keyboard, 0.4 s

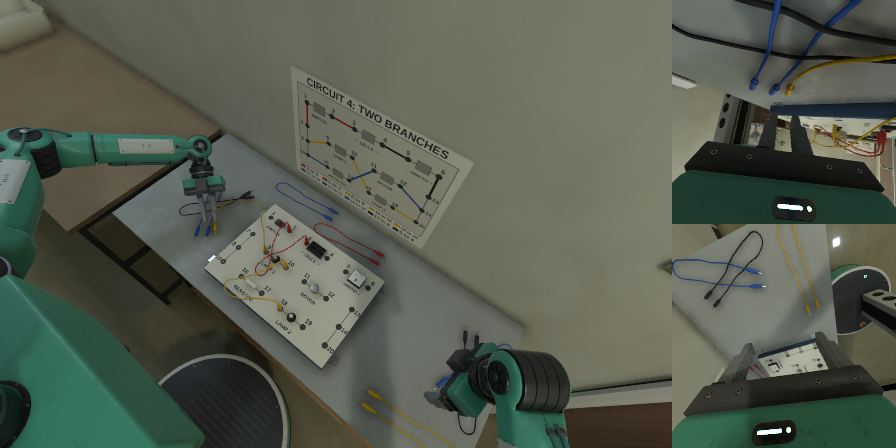R 249 644 77, -11 99 13, -73 0 -68, 90. L -335 840 540, 18 59 -79, 97 0 22, 19. Base. Camera 898, 5 84 53, 100 -6 0

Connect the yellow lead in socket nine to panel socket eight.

L> d5 f34 s10 e1
